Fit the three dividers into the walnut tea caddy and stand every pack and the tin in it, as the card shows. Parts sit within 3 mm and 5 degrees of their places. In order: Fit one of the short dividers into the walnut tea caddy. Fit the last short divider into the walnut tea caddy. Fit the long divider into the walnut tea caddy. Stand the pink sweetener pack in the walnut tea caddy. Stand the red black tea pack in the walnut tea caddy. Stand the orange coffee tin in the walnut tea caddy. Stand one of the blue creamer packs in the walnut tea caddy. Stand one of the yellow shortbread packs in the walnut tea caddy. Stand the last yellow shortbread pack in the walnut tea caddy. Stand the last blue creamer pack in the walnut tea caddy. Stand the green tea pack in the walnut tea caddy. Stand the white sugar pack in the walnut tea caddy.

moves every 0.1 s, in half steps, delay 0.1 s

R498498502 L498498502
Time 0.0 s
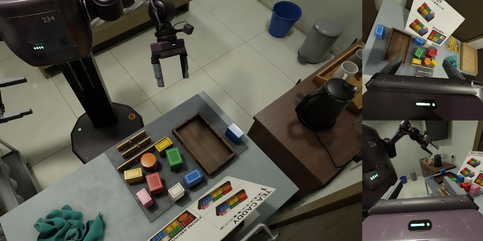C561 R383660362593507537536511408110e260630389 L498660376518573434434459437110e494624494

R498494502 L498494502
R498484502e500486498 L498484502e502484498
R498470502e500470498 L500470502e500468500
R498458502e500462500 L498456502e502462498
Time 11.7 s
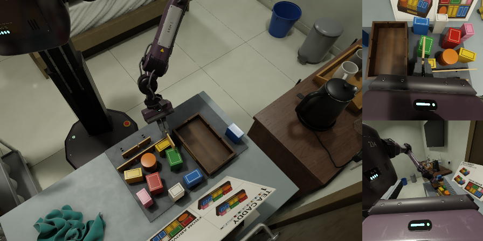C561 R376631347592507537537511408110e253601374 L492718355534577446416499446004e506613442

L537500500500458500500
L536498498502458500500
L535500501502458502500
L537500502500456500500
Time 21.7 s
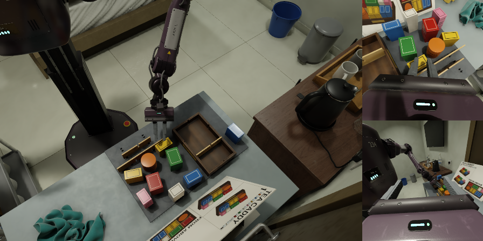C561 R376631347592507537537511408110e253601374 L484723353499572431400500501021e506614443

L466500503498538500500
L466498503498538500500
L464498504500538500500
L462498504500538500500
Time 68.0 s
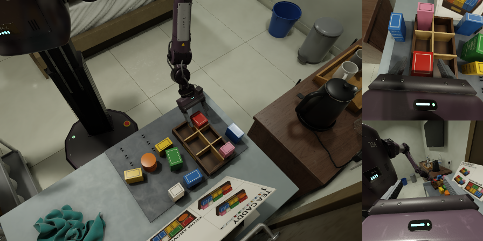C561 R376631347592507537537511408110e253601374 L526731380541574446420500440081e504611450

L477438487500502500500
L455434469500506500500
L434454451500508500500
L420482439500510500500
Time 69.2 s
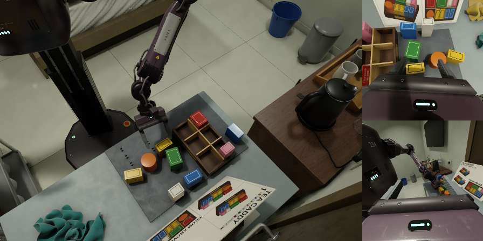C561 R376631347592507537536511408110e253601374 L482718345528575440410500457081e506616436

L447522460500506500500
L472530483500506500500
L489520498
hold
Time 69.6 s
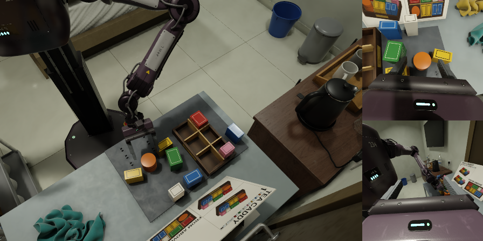C561 R376631347592507537536511408110e253601374 L472723337526576440408501462081e505623422

hold
L500500502
L500502500
L503512495
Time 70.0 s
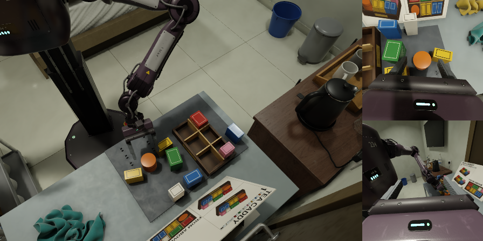C561 R376631347592507537537511408110e253601374 L472723337525575439408500462081e505624422

L504524491e495508477
L505532487
L506536482498500502500
L508532488
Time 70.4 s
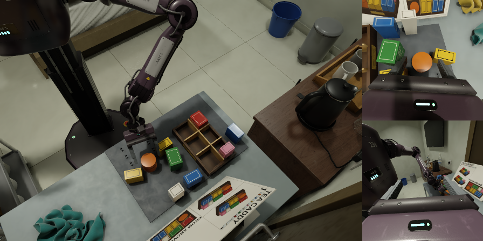C561 R376631347592507537537511408110e253601374 L473729334525575439408500462081e504625418

L505520493
hold
L500500502
hold
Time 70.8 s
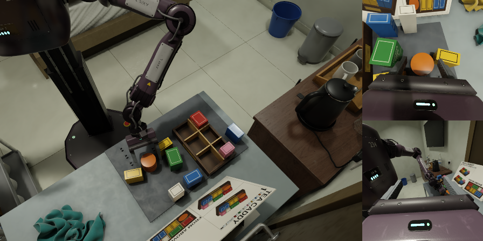C561 R376631347592507537537511408110e253601374 L474733332525575439408499462081e502628415

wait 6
L500500502500500500473
hold
hold
hold
hold
hold
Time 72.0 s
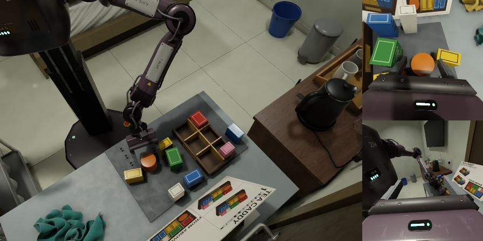C561 R376631347592507537537511408110e253601374 L474733332525575439408499462081e502628415

hold
hold
hold
hold
L500490502500500500494
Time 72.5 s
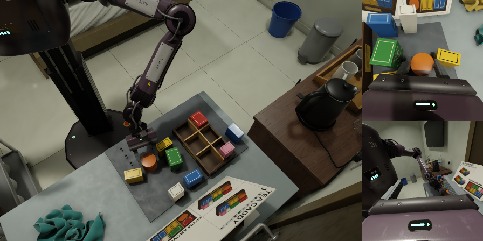C561 R376631347592507537537511408110e253601374 L474733332525575439408499462059e502628415

L500474502
L500452502
L498428502
L506416507500492498500
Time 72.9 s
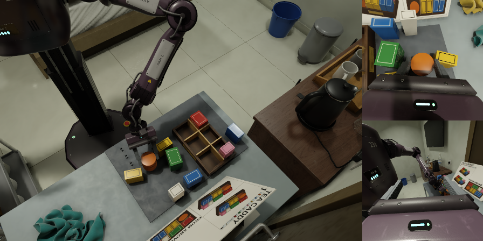C561 R376631347592507537537511408110e253601374 L474728332525576439408499462058e504625418

L516422519500482500500
L529442529500474500500
L538466535500468500500
L541484538500462500500
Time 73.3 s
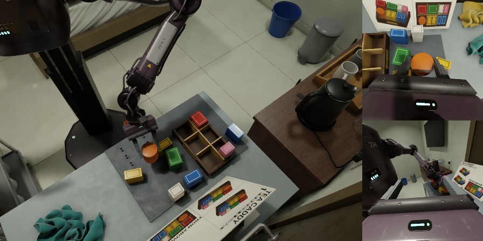C561 R376631347592507537537511408110e253601374 L478712336532576443413499451058e506619426

L541494538500462500500
L541498538500462498500
L539500539500462498500
L537500539502462500500e495516475
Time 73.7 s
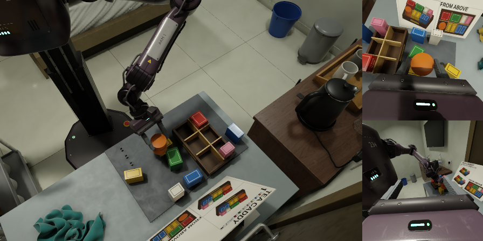C561 R376631347592507537537511408110e253601374 L487710344547575453430499429058e506619428

L537500537502462500500e495520466
L536500535500460500500
L537502537500460500500
L532502534502466500500
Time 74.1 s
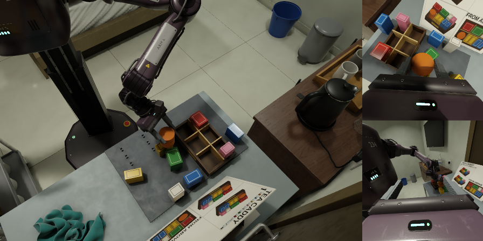C561 R376631347592507537536511408110e253601374 L495710352558576469453499412058e505623423

L525502530502472500500
L519502524500476500500e496490464
L519502524500478500500e499456447
L529498529500472500500e500438443
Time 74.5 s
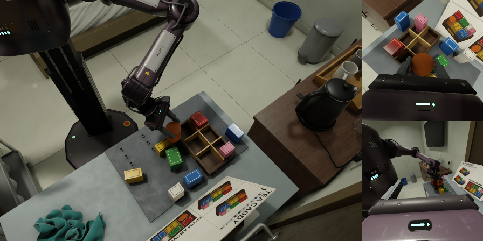C561 R376631347592507537537511408110e253601374 L501710358563576483474499404058e504625418

L537498537502464500500e497444447
L542496542502462500500e495462468
L542498544500464500500e499472488
L535500538500472500500e502484498
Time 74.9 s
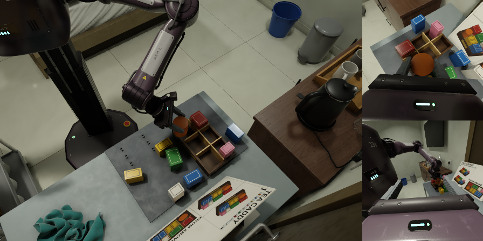C561 R376631347593507537536511408110e253601374 L508710365565576499498500400058e504613409

L524498528500482500500e500492502
L512498516
L501498506500498500500
hold
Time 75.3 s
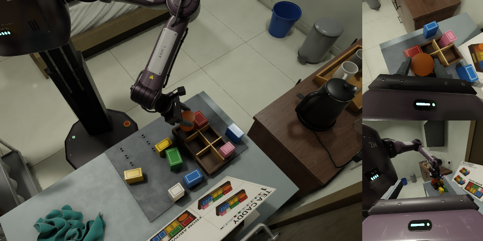C561 R376631347592507537537511408110e253601374 L514710372565576508513500401058e504611410

hold
hold
hold
L498512502
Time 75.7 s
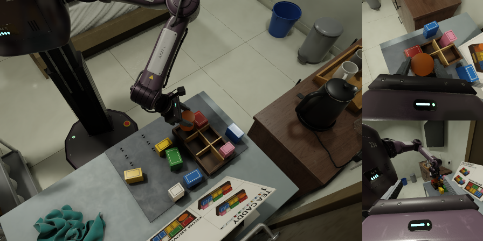C561 R376631347592507537537511408110e253601374 L514710371565576508513500401058e504611410

L498528502500500498500
L500538500
L498542500
L498542502
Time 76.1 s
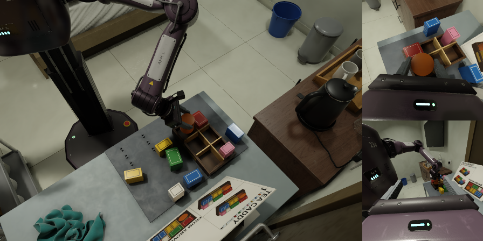C561 R376631347592507537536511408110e253601374 L514717371565575509513500401058e503613407

L498540502
L498538502
L498536502
L498530502
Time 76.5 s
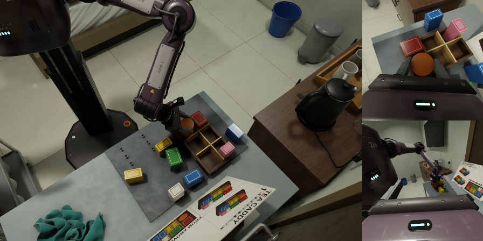C561 R376631347592507537536511408110e253601374 L514726371565575509513500401058e502618404

L498524500
L500516502
L500506502
L498502502
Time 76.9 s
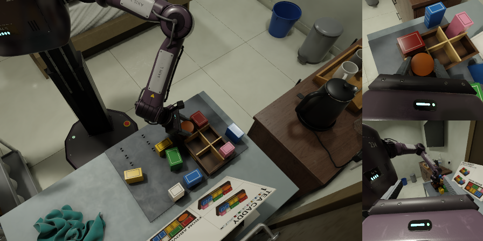C561 R376631347592507537536511408110e253601374 L514731371565575508513500401058e500621402

hold
hold
hold
L498498502500500500519
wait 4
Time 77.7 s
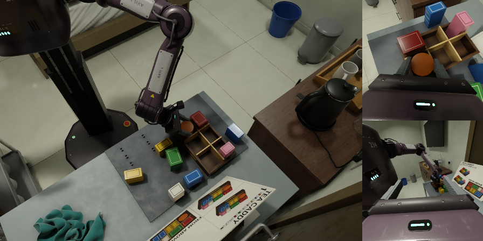C561 R376631347592507537537511408110e253601374 L514731371565575508513500401063e500621402

hold
L500488502
L500466502e505480505
L515454501501508504500
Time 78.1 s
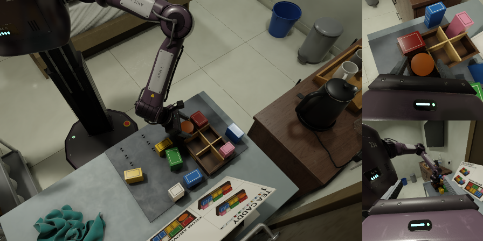C561 R376631347592507537537511408110e253601374 L514730371565575508513500401077e501621402

L537456502500522508500e530462582
L554468503500530510500e535472619
L560484504501534512500e520484625
L562494503501536512500e507486609
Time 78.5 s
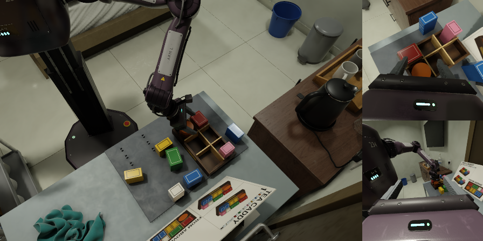C561 R376631347592507537537511408110e253601374 L521722371562579500499500400077e506613418

L559498500500536510500e501490592
L556496496500536510500e496490570
L555498499502536512500
L553498499502536512500
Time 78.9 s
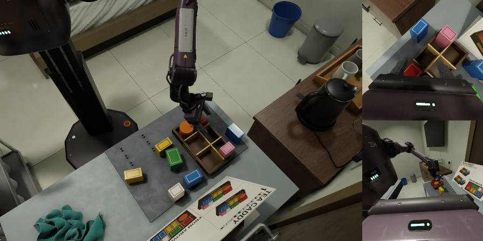C561 R376631347592507537537511408110e253601374 L534721372553584486473501404077e506611439

L554498503504536509500
L554498503504536509500
L554498503506536511500
L558500502506536509500
